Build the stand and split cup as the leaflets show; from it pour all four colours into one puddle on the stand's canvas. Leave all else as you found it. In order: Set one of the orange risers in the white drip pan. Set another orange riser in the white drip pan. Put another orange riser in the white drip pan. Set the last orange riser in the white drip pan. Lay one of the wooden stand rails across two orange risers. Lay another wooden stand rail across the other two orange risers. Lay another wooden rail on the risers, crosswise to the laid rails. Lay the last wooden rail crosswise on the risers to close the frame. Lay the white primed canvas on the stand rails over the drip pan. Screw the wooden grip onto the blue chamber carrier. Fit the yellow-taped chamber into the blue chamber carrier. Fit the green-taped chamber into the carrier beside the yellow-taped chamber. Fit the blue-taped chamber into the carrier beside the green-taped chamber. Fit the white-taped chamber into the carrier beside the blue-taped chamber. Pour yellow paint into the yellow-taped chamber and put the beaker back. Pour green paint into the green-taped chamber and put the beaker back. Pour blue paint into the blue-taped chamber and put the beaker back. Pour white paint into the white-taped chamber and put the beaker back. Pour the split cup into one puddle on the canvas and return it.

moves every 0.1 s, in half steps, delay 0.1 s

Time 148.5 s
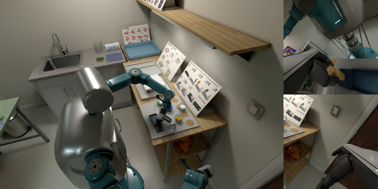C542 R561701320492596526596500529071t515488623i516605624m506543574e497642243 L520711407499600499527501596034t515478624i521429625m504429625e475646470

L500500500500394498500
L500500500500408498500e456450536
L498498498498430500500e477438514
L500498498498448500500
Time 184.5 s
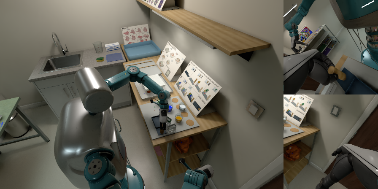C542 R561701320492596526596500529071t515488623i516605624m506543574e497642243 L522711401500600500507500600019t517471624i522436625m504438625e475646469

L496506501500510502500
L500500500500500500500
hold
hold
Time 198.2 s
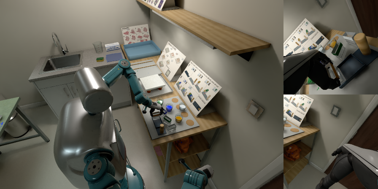C542 R561701320492596527596500529071t515488623i516605624m506543574e497642243 L515717432501600502402501478049t514487624i520422625m504422625e457638484

L497538504
L495538503
hold
hold
L495528503t504473495i500513498m501510498
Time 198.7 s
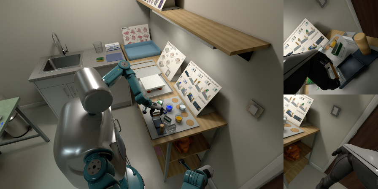C542 R561701320492596527596500529071t515488623i516605624m506543574e497642243 L515717432501600503402501478049t514488624i520423624m504423624e457640484

L495520503t501491500i500505500m500503500
L495514503t500501500i500499500m500499500
L496508501t499501500i500499500
L496502501t499501500i500498500m500498500
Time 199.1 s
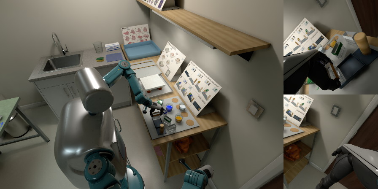C542 R561701320492596526596500529071t515488623i516605624m506543574e497642243 L515717432500600502402500478053t514490624i520421625m504421624e457640484

L498494500t500502500i500498500m500498500
L500494500t500505500i500495500m500495500
Lt501504500i500494500m500494500
Lt501502501i500496501m500496501
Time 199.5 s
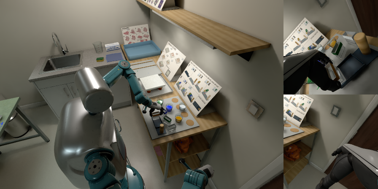C542 R561701320492596526596500529071t515488623i516605624m506543574e497642243 L514716432500600502402500478062t514493624i520416625m504417624e456640485

Lt501499501
hold
L500490500i501500500m501500500
L500470500
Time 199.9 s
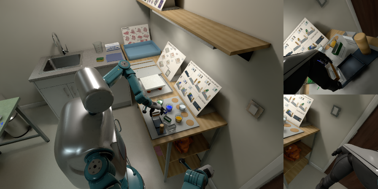C542 R561701320492596526596500529071t515488623i516605624m506543574e497642243 L514716432500600502402500478063t515493625i521415625m504415625e456640485

L500450500e489466504
L500434500500502500500m500499500
L507440495500510500500
L516462491500522500500
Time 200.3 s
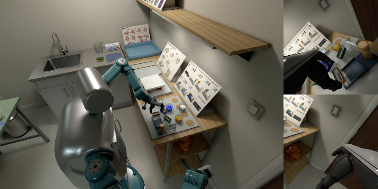C542 R561701320492596526596500529071t515488623i516605624m506543574e497643243 L515704432500600502402500481063t515492625i521414625m504414625e453633485

L521486488500532500500
L523498486500536500500
L526502485500536500500
L526504485498538502500e507490493
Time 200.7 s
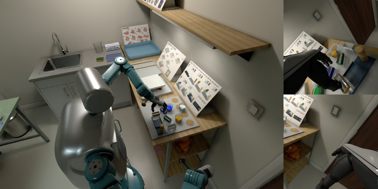C542 R561701320492596526596500529071t515488623i516605624m506543574e497643243 L520702429500600502400500505063t515492625i521414625m504414625e453632485

L524504484498538502500e510490492
L524502484498538500500
L524502484500536500500
L525502487500536500500
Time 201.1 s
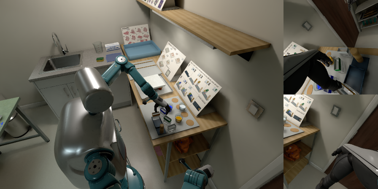C542 R561701320492596526596500529071t515488623i516605624m506543574e497642243 L525703426500600501405500532063t515492625i521414625m504414625e455630484

L525502487500538500500
L526502485498538500500
L526502485498536502500
L525502487500536502500
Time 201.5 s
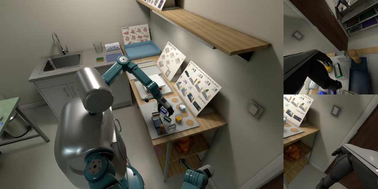C542 R561701320492596526596500529071t515488623i516605624m506543574e497642243 L530703423500600500417499555063t515492625i521414625m504414625e460629481

L523500486500534500500
L519502488498530498500
L514502491498524500500
L509502494500518500500e511512494
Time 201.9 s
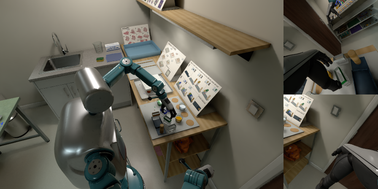C542 R561701320492596526596500529071t515488623i516605624m506543574e497642243 L534703420500600500430500572063t515492625i521414625m504414625e464633479

L505500497500510500500e507504495
L502500498e502502498
Le500500500
hold
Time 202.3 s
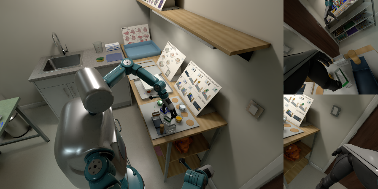C542 R561701320492596526596500529071t515488623i516605624m506543574e497642243 L535703420500600500434500575063t515492625i521414625m504414625e465634478

hold
hold
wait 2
L498520502500498500500
L496540501500494500500
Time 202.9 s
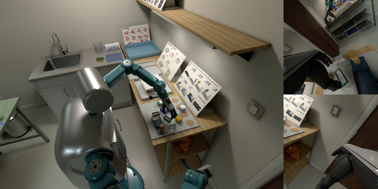C542 R561701320492596526596500529071t515488623i516605624m506543574e497643243 L535704420500600500433500575063t515492625i521414625m504414625e465634478

L496552501500494500500
L498548500
L500540500e509512494
L500530500
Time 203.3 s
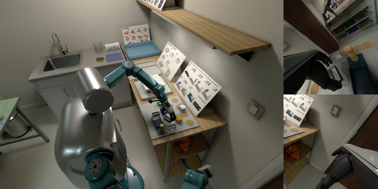C542 R561701320492596526596500529071t515488623i516605624m506543574e497642243 L534714420500600500431500573063t515492625i521414625m504414625e466638478

L498518500
hold
hold
hold
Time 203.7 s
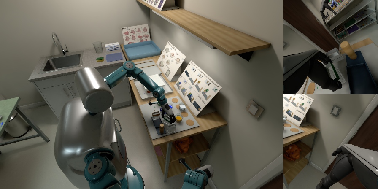C542 R561701320492596526596500529071t515488623i516605624m506543574e497642243 L534717420500600500431500573063t515492625i521414625m504414625e467639478

Lt500497499i500505500m500505500
hold
Lt500496500i500505500m500505500
Lt500495500i500505500m500505500
Lt500495500i500505500m500505500
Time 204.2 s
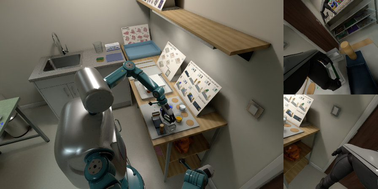C542 R561701320492596526596500529071t515488623i516605624m506543574e497642243 L534717420500600500431500573053t515489624i521420625m504420625e467639478

Lt500501500i499500500m499500500
Lt501487499i499507499m500503499
Lt502474496i499515498m500507499
Lt502464492i500522496m501511498
Lt502467492i500522495m500511497
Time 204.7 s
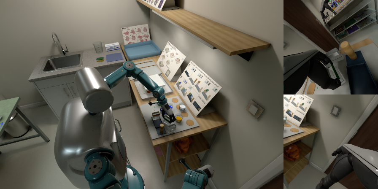C542 R561701320492596526596500529071t515488623i516605624m506543574e497642243 L534717420500600500431500573050t516486624i521421625m504421625e467639478

Lt502465491i500524495m500514497
hold
hold
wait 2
L500480500
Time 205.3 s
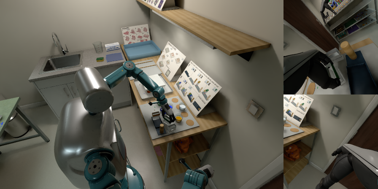C542 R561701320492596526596500529071t515488623i516605624m506543574e497642243 L534717420500600500431500573050t515486625i522422625m504421625e467639478

L502458500
L502432500
L498418500500498500500
Re500502500 L496418501500492500500e483452505
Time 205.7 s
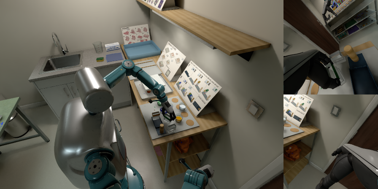C542 R561701320492596526596500529071t515488623i516605624m506543574e497642243 L534707420500600500431500572050t515486625i522422625m504421625e464634479

L491434502500486500500
L485462503500476500500
L479488504500468502500
L476500505500462502500
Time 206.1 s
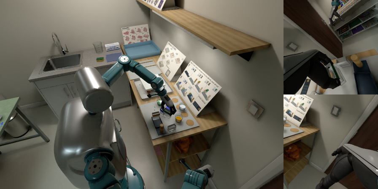C542 R561701320492596526596500529071t515488623i516605624m506543574e497643243 L532695420500600500422500563050t515486625i522422625m504421625e460625480

L476500505500462500500e484494507
L478500506500462500500
L478500506500462500500
L478500506500462500500
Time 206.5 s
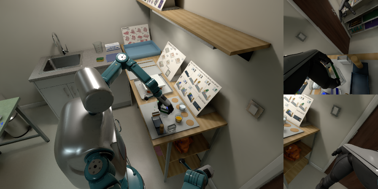C542 R561701320492596526596500529071t515488623i516605624m506543574e497643243 L527695422500600500408500540050t515486625i522422625m504421625e457624481

L476500505500462500500
L476500505500460500500
L478500506500462500500
L478500506500462500500
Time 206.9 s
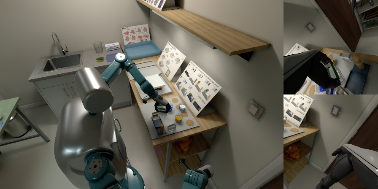C542 R561701320492596526596500529071t515488623i516605624m506543574e497643243 L522695423500600500401500513050t515486625i522422625m504421625e456625482

L476500505500462500500e507494493
L477500503500462500500e512492490
L479504504500464500500e514496491
L485520505500474502500e516506491
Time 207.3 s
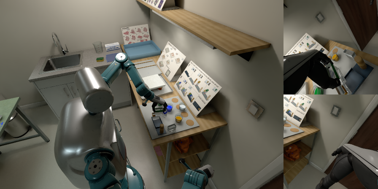C542 R561701320492596526596500529071t515488623i516605624m506543574e497643243 L518695424501600500401501486050t515486625i522422625m504421625e458624481

L491538502500484502500
L496554501500492500500
L498562500
L498552500
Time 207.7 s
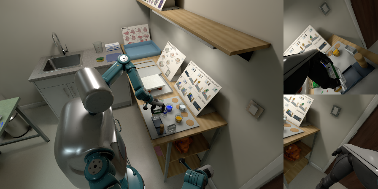C542 R561701320492596526596500529071t515488623i516605624m506543574e497643243 L516704425500600500403500475050t515486625i522422625m504421625e462629480

L500536500
L500518500
hold
hold
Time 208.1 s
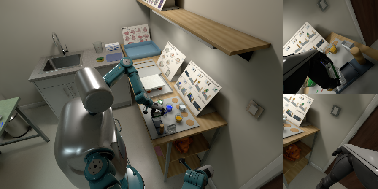C542 R561701320492596526596500529071t515488623i516605624m506543574e497643243 L516710425500600500403500476050t515486625i522422625m504421625e463633480

hold
Lt505465491i499519497
Lt504465491
Li499519496
Lt501466491i499520496
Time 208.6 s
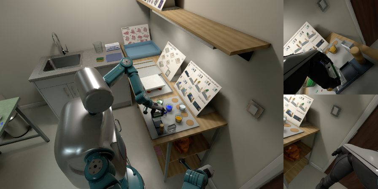C542 R561701320492596526596500529071t515488623i516605624m506543574e497643243 L516710425500600500403500476050t516486625i521421626m504421625e463633480

Lt500466491
Lt499465491
hold
hold
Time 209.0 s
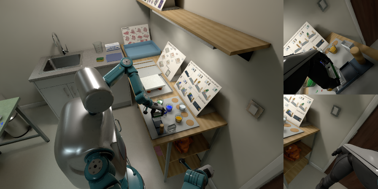C542 R561701320492596526596500529071t515488623i516605624m506543574e497643243 L516710425500600500403500476050t514486624i521421626m504421626e463633480

hold
hold
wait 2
L500504502500496500500
L500508502500494502500
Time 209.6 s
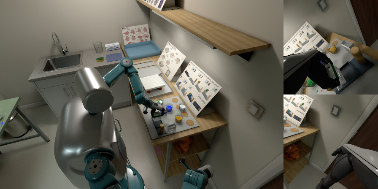C542 R561701320492596526596500529071t515488623i516605624m506543574e497643243 L516710425500600500403500475050t513485624i521421626m504420626e463633480

L500514502e507502495
L499516504
L499516504
L499514506
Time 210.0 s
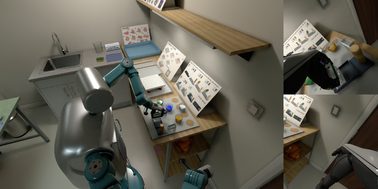C542 R561701320492596526596500529071t515488623i516605624m506543574e497643243 L516713425500600500404500473050t513485624i521421626m504420626e464634479

L499510504
hold
hold
hold
L500508500
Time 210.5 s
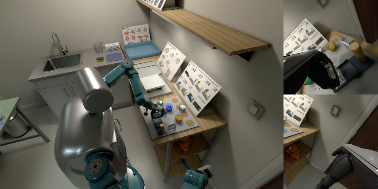C542 R561701320492596526596500529071t515488623i516605624m506543574e497643243 L516715426500600500404500473050t513485624i521421626m504420626e464635479

L500518500
L500522500
L500528502
L500534502
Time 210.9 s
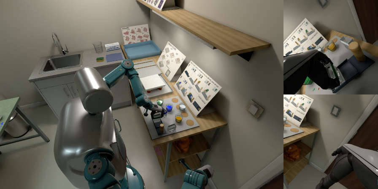C542 R561701320492596527596500529071t515488623i516605624m506543574e497643243 L516716425501600500404501473050t513486624i521422625m504421625e464636479

L498538502
L497538504
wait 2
L497528504t503482498i500509499m500507499
L495520503t500499500i500500501m500500501e502506498
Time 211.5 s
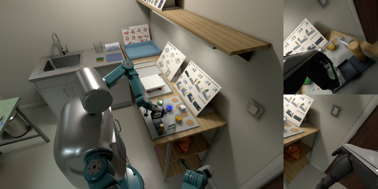C542 R560701320492596527596500529071t515488623i516605624m506543574e497643243 L516716425501600500404501473050t512487624i520423625m503422625e464637479

L497514504t500501500i500499500m500499500e503500496
L496506501t500501500i500498500m500498500
L498494500t500502500i500499500m500498500
L498490500t500502500i500498500m500498500
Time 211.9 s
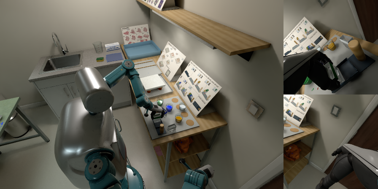C542 R561701320492596526596500529071t515488623i516605624m506543574e497643243 L516717426499600500404499473055t512489624i521420625m503419625e464636479

Lt501506500i500494500m500494500
L500496500t502503500m501496500
Li500496500
Lt502499500
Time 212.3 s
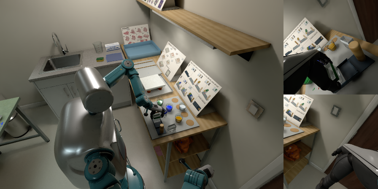C542 R561701320492596526596500529071t515488623i516605624m506543574e497643243 L516716426500600500404500473064t514493624i521415625m504415625e464636479

hold
L500490500
L500470500
L502448500500502500500
Re500502500 L502434502500504500500e478458506
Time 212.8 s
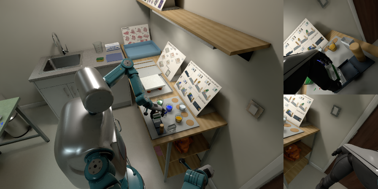C542 R561701320492596526596500529071t515488623i516605624m506543574e497643243 L516712426500600500404500473063t515493624i521414625m504415625e462632480

L505442505500512500500e471464512
L508466510500524500500e466482517
L514488513500534500500e465492519
L513500515500538500500
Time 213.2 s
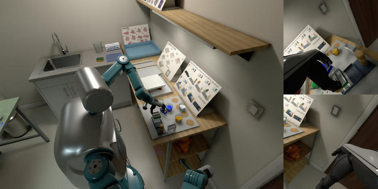C542 R561701320492596526596500529071t515488623i516605624m506543574e497643243 L517702427500600500401500485063t515493624i521414625m504415625e456627483

L515502515500538500500
L513502515500538500500e472516519
L513502515500540500500e474518517
L513504517500540500500e479510512
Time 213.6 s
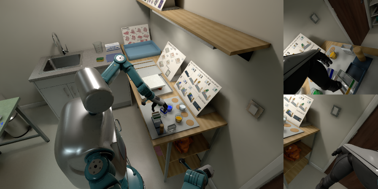C542 R561701320492596526596500529071t515488623i516605624m506543574e497643243 L520702430500600500401500513063t515493624i521414625m504415625e450630486

L515504515500538500500e483510511
L515502515500538500500e491512506
L513502515500540500500e495506503
L513502517500540500500e502502498
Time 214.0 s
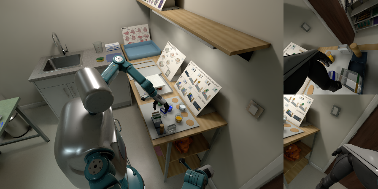C542 R561701320492596526596500529071t515488623i516605624m506543574e497643243 L523703433499600500408500540063t515493624i521414625m504415625e448631488

L513502515500540500500e504504499
L513502515500538500500e509510498
L513502515500538498500
L513502515500540498500
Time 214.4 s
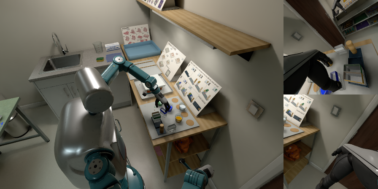C542 R561701320492596526596500529071t515488623i516605624m506543574e497643243 L526703437500600500422500563063t515493624i521414625m504415625e449633487

L514502513500538500500
L512500511500532500500
L509500508500526500500
L505502505500518500500
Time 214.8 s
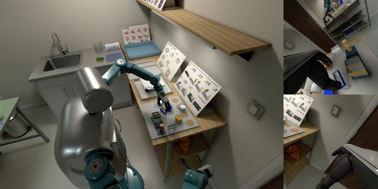C542 R561701320492596526596500529071t515488623i516605624m506543574e497643243 L528703439500600500440500580063t515493624i521414625m504415625e453638486

L504502503500510500500
hold
hold
hold
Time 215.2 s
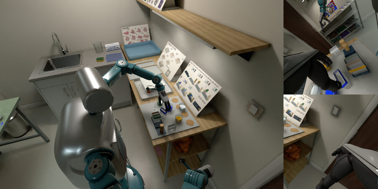C542 R561701320492596526596500529071t515488623i516605624m506543574e497643243 L529704440500600500446500584063t515493624i521414625m504415625e454639486

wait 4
L501520504500494500500
L500540508502488500500
L500550508502490500500
L499548504500494500500e507512497
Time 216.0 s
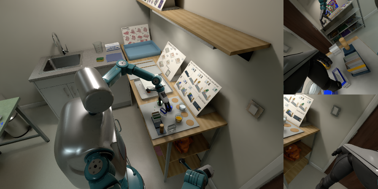C542 R561701320492596526596500529071t515488623i516605624m506543574e497643243 L529709441500600500442500581063t515493624i521414625m504415625e454641486

L500540500
L500532500
L500518500
hold
